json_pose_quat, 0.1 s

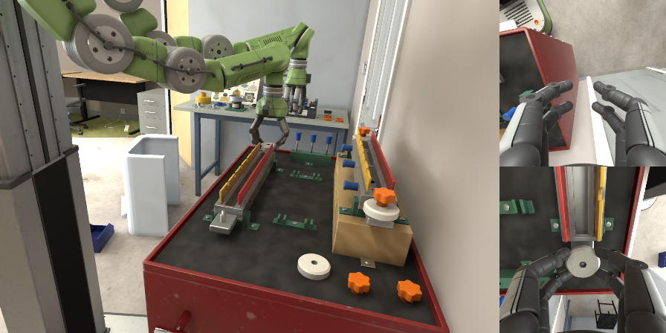R 506 201 1021, -1 1 -100, -98 22 1, 35, tips 19 -25 146, 18 25 146, -18 26 146, -18 -24 146. L 599 420 1088, 0 -1 -100, 40 92 -1, 30, tips 19 23 146, 18 -23 146, -18 -23 146, -18 23 147. Base. Camera 463 -734 1315, -1 93 -37, 100 3 5
{"right": {"position": [0.506, 0.201, 1.021], "rotation": [0.001, 0.625, -0.780, -0.004], "gripper": 0.035, "thumb": [0.019, -0.025, 0.146], "index": [0.018, 0.025, 0.146], "middle": [-0.018, 0.026, 0.146], "ring": [-0.018, -0.024, 0.146]}, "left": {"position": [0.599, 0.420, 1.088], "rotation": [0.002, 0.205, 0.979, -0.004], "gripper": 0.030, "thumb": [0.019, 0.023, 0.146], "index": [0.018, -0.023, 0.146], "middle": [-0.018, -0.023, 0.146], "ring": [-0.018, 0.023, 0.147]}, "base": [0.000, 0.000, 0.000]}

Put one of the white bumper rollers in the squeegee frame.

{"right": {"position": [0.506, 0.200, 1.015], "rotation": [-0.002, 0.625, -0.781, -0.005], "gripper": 0.019, "thumb": [0.018, -0.003, 0.138], "index": [0.019, -0.006, 0.132], "middle": [-0.017, -0.007, 0.132], "ring": [-0.017, 0.006, 0.133]}, "left": {"gripper": 0.029}}
